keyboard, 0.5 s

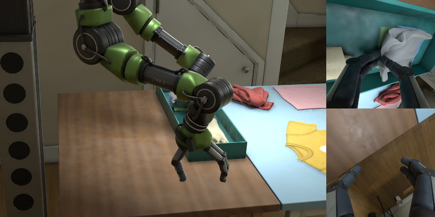R 125 667 1132, 27 96 6, 94 -24 -25, 90, tips 0 -54 146, 12 53 147, -12 52 147. L 135 735 1785, -1 94 34, -16 -33 93, 0, tips 0 6 145, 12 -8 147, -12 -8 147. Base. Camera 788, 1 39 92, 100 -4 0

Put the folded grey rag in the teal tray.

L> d1 s3 i6 q1 l5
